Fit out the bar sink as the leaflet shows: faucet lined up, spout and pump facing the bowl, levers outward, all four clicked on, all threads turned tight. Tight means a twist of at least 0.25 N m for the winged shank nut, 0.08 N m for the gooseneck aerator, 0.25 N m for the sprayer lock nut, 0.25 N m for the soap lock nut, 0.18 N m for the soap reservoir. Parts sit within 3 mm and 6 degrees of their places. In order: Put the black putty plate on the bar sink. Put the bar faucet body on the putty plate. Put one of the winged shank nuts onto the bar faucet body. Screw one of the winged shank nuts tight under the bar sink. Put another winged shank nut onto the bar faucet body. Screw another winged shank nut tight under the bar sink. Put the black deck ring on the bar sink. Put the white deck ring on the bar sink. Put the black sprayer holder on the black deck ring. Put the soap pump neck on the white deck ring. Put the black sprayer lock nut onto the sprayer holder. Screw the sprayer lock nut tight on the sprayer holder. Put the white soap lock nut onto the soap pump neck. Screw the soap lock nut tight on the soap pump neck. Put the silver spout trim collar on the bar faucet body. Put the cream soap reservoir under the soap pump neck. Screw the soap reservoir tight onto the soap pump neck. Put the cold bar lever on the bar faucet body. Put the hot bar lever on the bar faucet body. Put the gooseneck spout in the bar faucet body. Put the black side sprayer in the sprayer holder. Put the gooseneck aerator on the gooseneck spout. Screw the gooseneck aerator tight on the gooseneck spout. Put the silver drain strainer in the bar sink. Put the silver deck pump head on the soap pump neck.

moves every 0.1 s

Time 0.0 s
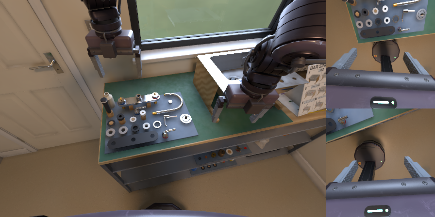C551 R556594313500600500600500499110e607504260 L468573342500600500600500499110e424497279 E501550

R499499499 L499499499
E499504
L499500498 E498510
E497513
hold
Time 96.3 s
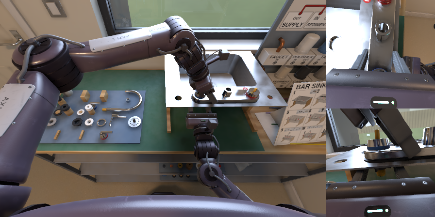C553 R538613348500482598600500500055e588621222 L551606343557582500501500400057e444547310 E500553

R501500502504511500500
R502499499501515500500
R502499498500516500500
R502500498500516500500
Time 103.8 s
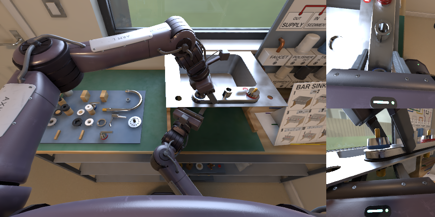C553 R541613347556481581582500443055e544627229 L551606343557582501501500400057e444547309 E500553

R500499499500500500494
hold
hold
hold
R499500499500500500494
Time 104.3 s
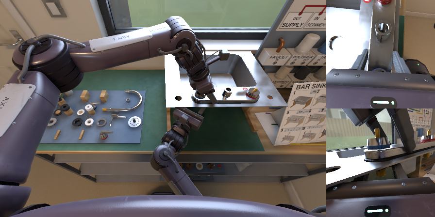C553 R541613347556481581582500443049e544627229 L551606343557582501501500400057e444547310 E500553

hold
R500500499500498500494
R499500500500492500500
R498500501500486500494e535504492
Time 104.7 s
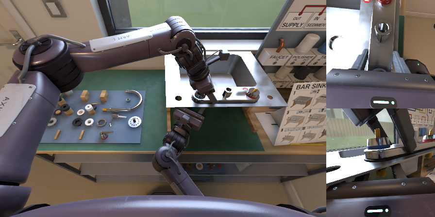C553 R541613347551481584585500448046e548627228 L552606343557582501501500400057e445547310 E500553

R497500501500482500500
R497500501501482500500
R497500500501482500500
R497500500500482500500
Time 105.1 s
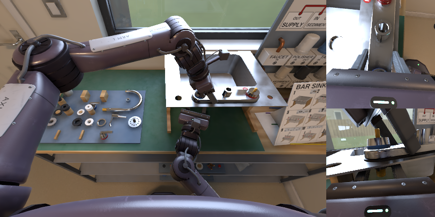C553 R539613348527480594596500472047e566627224 L551606343557582501501500400057e444547310 E500553

R498499499500489500500
R499499499500496500500
hold
hold
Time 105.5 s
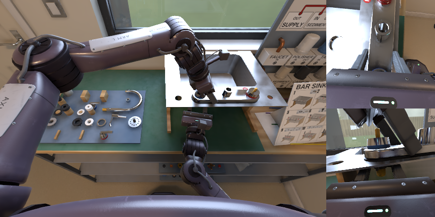C553 R538613348518481596598500482046e573625222 L551606343557582501501500400057e444547310 E500553

R498499500500492500500
R497499500500485500500
R498499500500489500504
hold
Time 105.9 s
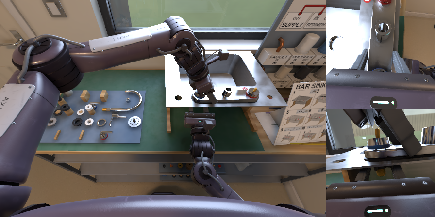C553 R537613348504481598600500496044e582623222 L551606343557582501501500400057e444547310 E500553

R500499500500500500504
hold
hold
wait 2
R499499500500493500500
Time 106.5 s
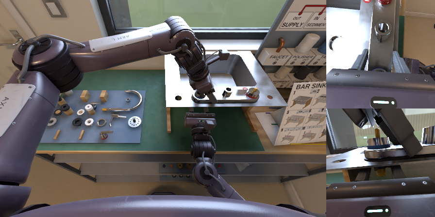C553 R538613348504481598600500496044e582623222 L551606343557582501501500400057e444547310 E500553

R497499500500485500500
R497499499501482500504
R497499498501482501504
R497499497500483500504
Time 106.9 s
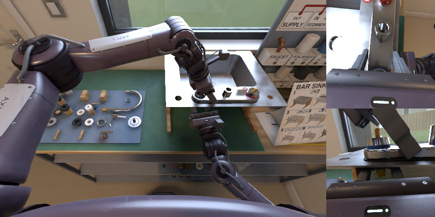C553 R536613348478480596598500522040e598615223 L551606343557582501501500400057e444547310 E500553

R497499497500484500504
R498499498500490500504
R499499498500497500504
hold
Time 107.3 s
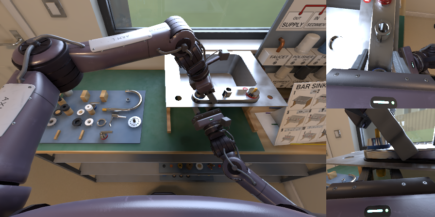C553 R535613348465481592594500535036e605611225 L551606343557582501501500400057e444547309 E500553

hold
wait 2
R499499498500494500500
R498499498500491500500
R499499498500493500500
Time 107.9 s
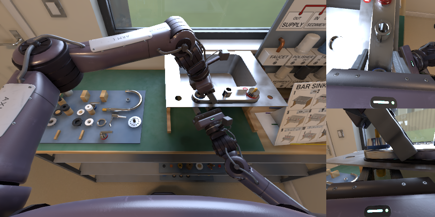C553 R535613348461481590592500540036e607609225 L551606343557582501501500400057e444547309 E500553

hold
hold
R499499498500497500521 L499500499500500500515
hold
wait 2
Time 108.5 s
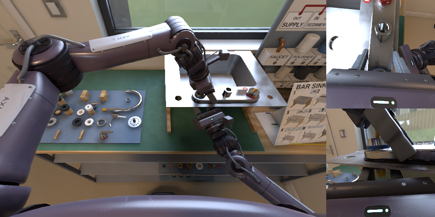C553 R535613348460481589591500541042e607609226 L551606343557582501501500400057e444547310 E500553

hold
R499500499 L499499499
hold
hold
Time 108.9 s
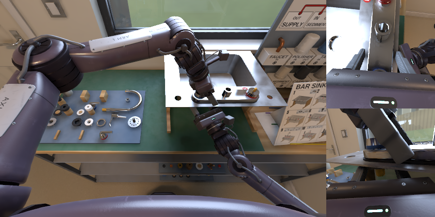C553 R535613347458481589590500543057e608608226 L551606343557582501501500400072e444547309 E500553

R500499496 L499495499
R502500492 L499489499
R504501487 L499483498
R506501483 L499477498
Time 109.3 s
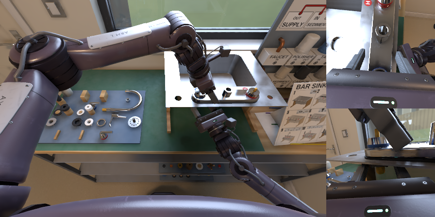C553 R536613344457481588590500543057e610606224 L551602343557582501501500400072e444545309 E500553

R507503478 L499476498
R505504474500498500500e512484490 L499480499
R499507471500495500500e512483492 L499487499
R492510469501492500500e509486493
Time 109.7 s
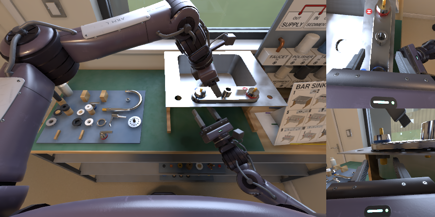C553 R538615334454481587588500547057e615599219 L551594343557582501501500400072e444541309 E500553

R483512467501489500500e507489496
R475514464500486500500e506492499
R470513462500485500500e506493502
R469509460500484500500
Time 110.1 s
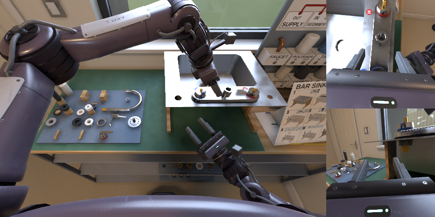C553 R529621318438481576578500563057e618594218 L551594343557582501501500400072e444541309 E500553

R469502460500483500500
R469496460500483500500
R470491462501484500500
R473488464501485500500
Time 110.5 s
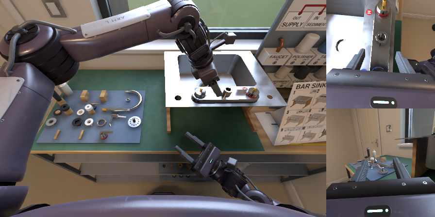C553 R516620301421480559560500580057e621589220 L551594343557582501501500400072e444541309 E500553

R478489470500487500500
R483492478500490500500
R489495486500494500500
R495497493
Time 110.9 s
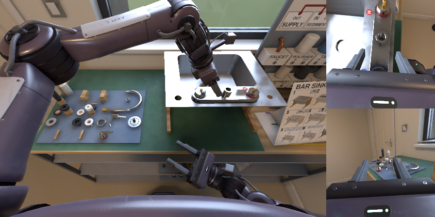C553 R509617291414480546547500588057e623587222 L551594343557582501501500400072e444541309 E500553

hold
hold
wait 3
L497498499
hold
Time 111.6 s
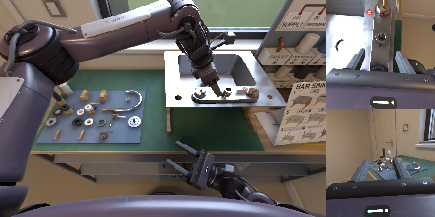C553 R508617291413481546547501588057e623587222 L551594343557582501501500400072e444541309 E500553

hold
L499500498
hold
L497499499500500500487
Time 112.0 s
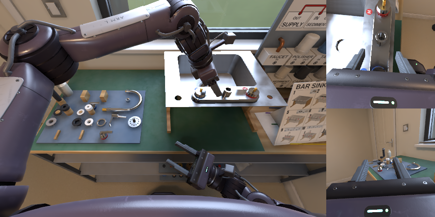C553 R508617291413481546547501588057e623587222 L551594343557582501501500400072e444541309 E500553

R499500499 L489500499500502501500
L479501498501505502500
L467503497501507503500
L457504498500509503500
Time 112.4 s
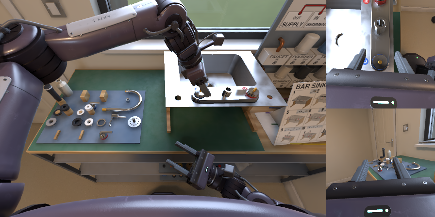C553 R508617291413480546547501588057e623587222 L540595342554584497493501400061e438540309 E500553

L450505498500511504500
L447505498500512505500e472490493
L446505498501512505500
L446505498501512505500
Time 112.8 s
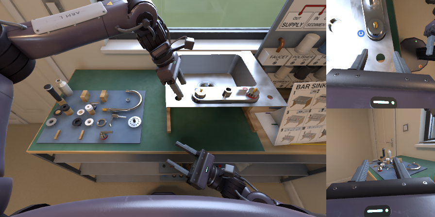C553 R509617291413481546547501588057e624587222 L517597342547588489475501403059e425537305 E500553

L446506498501512505500
L446506498501512504500e480487489
L446505498502512504500e481482487
L445505499502512505500e484480486
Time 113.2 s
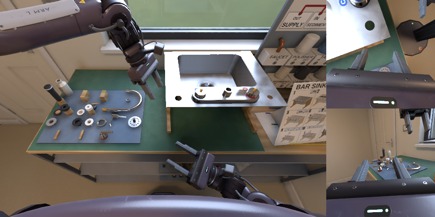C553 R509617291413481546547501588057e624587222 L493600342539591483457501410059e414532300 E500553

L446505498502512505500e488480486
L446505499502512504500e488485487
L446505499502512504500e489489489
L446506499503512504500e492485488
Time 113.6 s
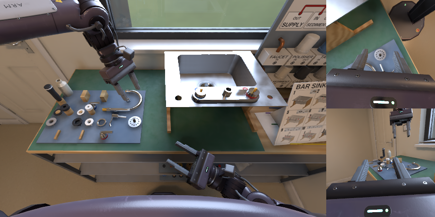C553 R509617291413481546547501588057e624587222 L469603342529593480441501419059e408525294 E500553

L446508500503512504500e494485488
L447509499503512504500
L449512499503512504500
L449516500504512504500
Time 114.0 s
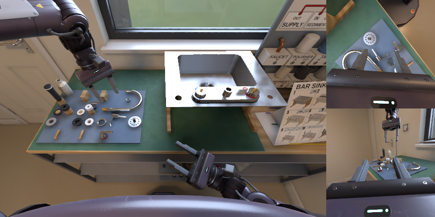C553 R509617291413481546547500588057e624587222 L446608342521596479427501432059e404521288 E500553

L449518500504512504500
L450519500504512504500
L451519500504512503500
L451519500504512503500
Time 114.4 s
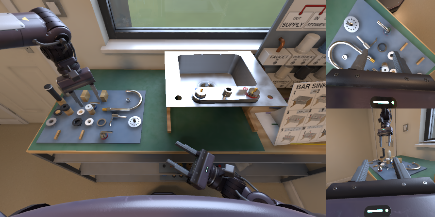C553 R509617291413481546547500588057e624587222 L423616342512598482416501446059e399523285 E500553

L450519500504511503500e487513495
L450519500504511503500e485518495
L451519500505512502500e486518495
L451519500505512502500e486520494
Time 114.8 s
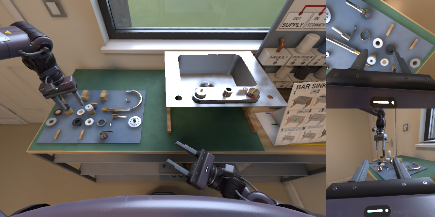C553 R509617291413481546547500588057e624587222 L401625343507599487407501462059e392529282 E500553

L451519500505512502500e487520494
L452519500505512502500e489520495
L452518501505512502500e490521495
L452518500505512502500e492522497
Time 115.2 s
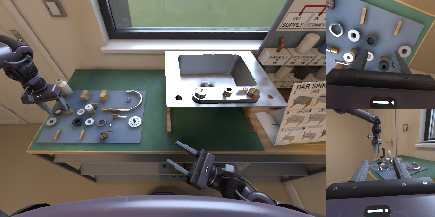C553 R509617291413481546547500588057e624587222 L379634343502600493402501480059e387538279 E500553

L453519500505512501500e495521499
L455519500504511501500e498521502
L462518501504510501500e500519504
L472517500503507501500e503517506
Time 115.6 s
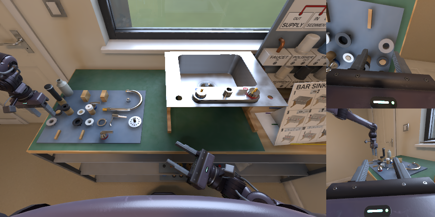C553 R509617291413481546547500588057e625587222 L360643344501600498400501496059e385547279 E500553

L484513500502504501500e502513506
L493509500502502501500
L499504499501501500500
hold
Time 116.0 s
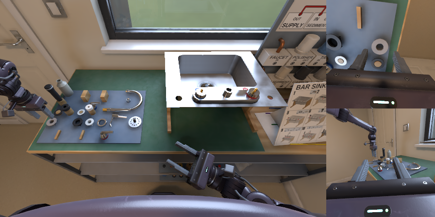C553 R509617291413481546547500588057e624587222 L357647344501600500400501499059e386551280 E500553

hold
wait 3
L502498499
L503498499
hold
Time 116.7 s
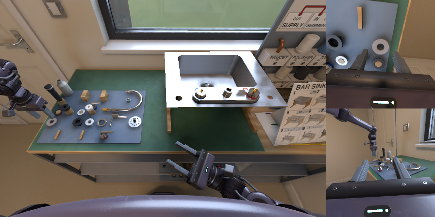C553 R509617291413481546547500588057e624587222 L358647344501600500400501499059e386551280 E500553

L502499499
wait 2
L501502499
L501505499
L501510499e503510504
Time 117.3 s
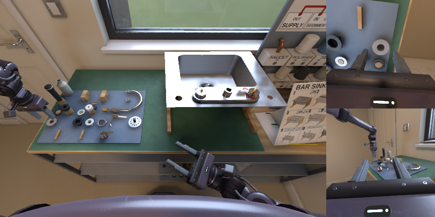C553 R509617291413481546547500588057e624587222 L358649344501600500400501499059e386552280 E500553

L501513499501500501500e501512502
L501516499e502510504
L500516499e504510506
L501513499
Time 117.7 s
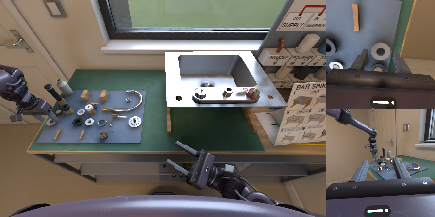C553 R509617291413481546547500588057e624587222 L358655344500600500400500499059e387557281 E500553

L501509499
L501506498
L501503499
hold
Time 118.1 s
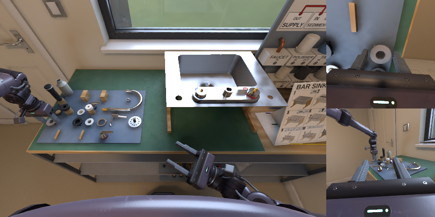C553 R509617291413481546547500588057e624587222 L357659344500600500400500499059e388558282 E500553

hold
L501499499500500500460
L501499499500500500460
L501499499500500500460
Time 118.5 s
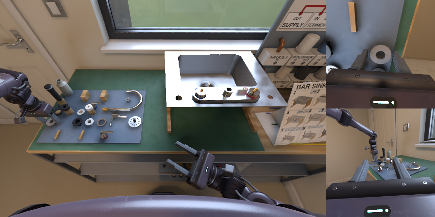C553 R509617291413481546547500588057e624587222 L358659344500600500400500499056e388559282 E500553

hold
L501498498500500500460
L501498498500500500490
L501499499500500500490
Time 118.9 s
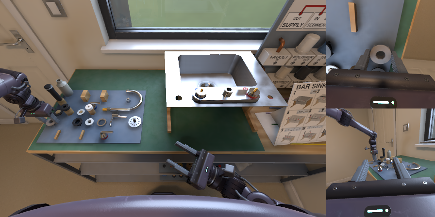C553 R509617291413481546547500588057e624587222 L357659344500600500400500499048e388559282 E500553

L501499499500500500490
hold
hold
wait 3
R498499510500504500508 L502493499
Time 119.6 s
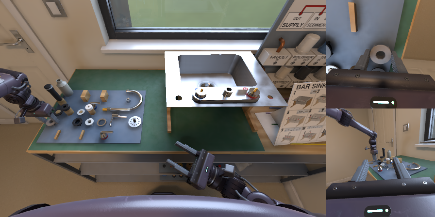C553 R509617291414481547547500588057e624587222 L358659344500600500400500499048e388559282 E500553

R494499520501508500500 L503487498
R492500523501509500500 L509482497500501500500
R493500521500509499500 L517480494500502500500
R497500512 L529481491500504500500
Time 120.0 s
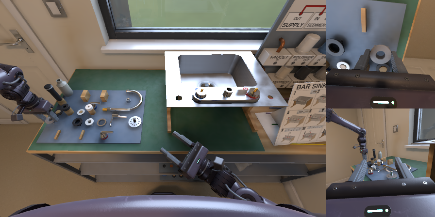C553 R505617301420481557558500581065e619596220 L363652343500600500400500501048e384554277 E500553

R501500503500502500500 L539483488500505500500
L547484487500506500500
L551486486500507500500
R501499499 L551487486499507500500
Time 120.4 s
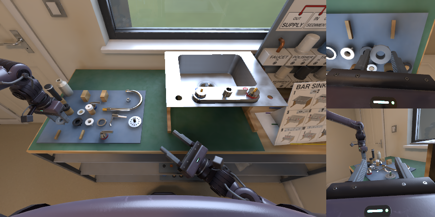C553 R505617302421481558559500581065e618597220 L383645337499600501401499511048e379550269 E500553

L551487486499506499500e499494497
L551487486500506499500e501493500
L551488485500507500500
L551487485500507500500
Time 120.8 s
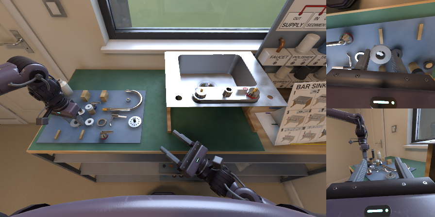C553 R505617302421481558559500581065e617597220 L406640331499600501402499521048e378548267 E500553

L551486486500507499500
L551487486499507499500
L551488486499507500500e512486519
L551488486500506500500e515482521
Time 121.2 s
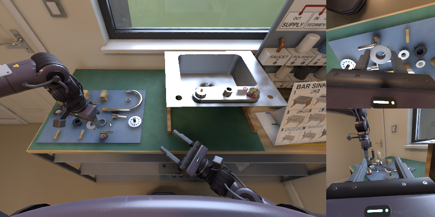C553 R505616302421481558559500581065e618597220 L428634326499600500405499531048e381544272 E500553

L551486486500506500500e517481522
L551487485500507499500e521482524
L550487486500507499500e524483525
L550488486499507500500e527481526
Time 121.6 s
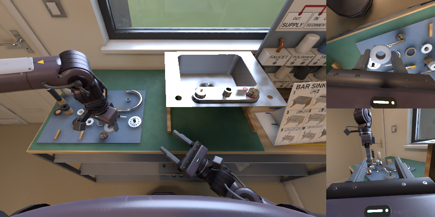C553 R505617302421481558559500581065e617597220 L451629320500600500409500541048e390537282 E500553

L550487486500507500500e531483526
L551487485500507500500e533487525
L550487485500506499500e538480521
L550487486500506499500e541480519
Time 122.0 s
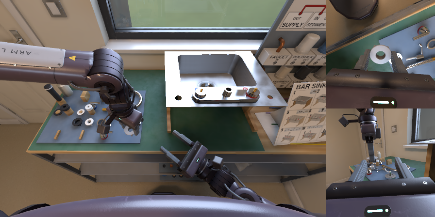C553 R505617302421481558559500581065e617597220 L473623314500600501413499550048e405528293 E500553

L549487486500507500500e540486518
L547488486500507500500e540492516
L542490488500506499500e537494512
L533492490499504499500
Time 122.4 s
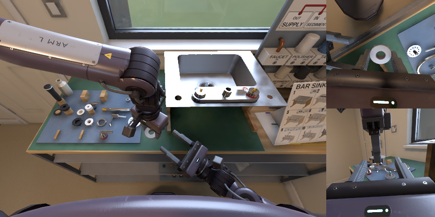C553 R505617302421481558559500581065e617597220 L491619309500600500418499557048e422523300 E500553

L522494493500503499500
L510497496
L502498498
L499499499
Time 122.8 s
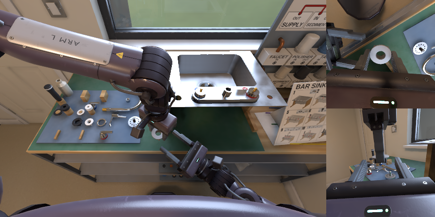C553 R505617302421481558559500581065e617597220 L497618307500600500420500560048e428523302 E500553

hold
hold
hold
L498500499
L497500500
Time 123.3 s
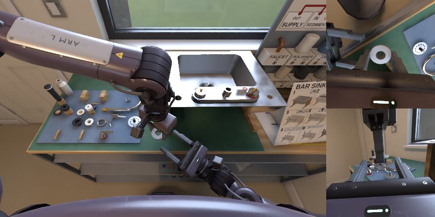C553 R505617302421481558559500581065e617597220 L497618307500600500420500560048e428523302 E500553

hold
hold
hold
R496499502
R492499504
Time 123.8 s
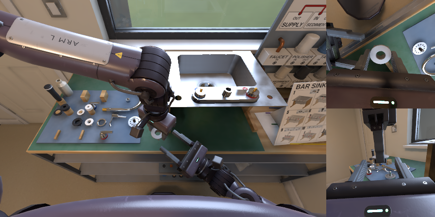C553 R504617302421481558559500581065e616597220 L497618308500600500420500560048e427523301 E500553

R487500507
R484500510
R483499511
R484499510
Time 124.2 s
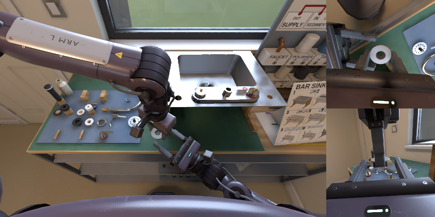C553 R498617307421480558559500581065e611604222 L497618308500600500420500560048e427523301 E500553

R488500507
R491499504
R495499502
hold
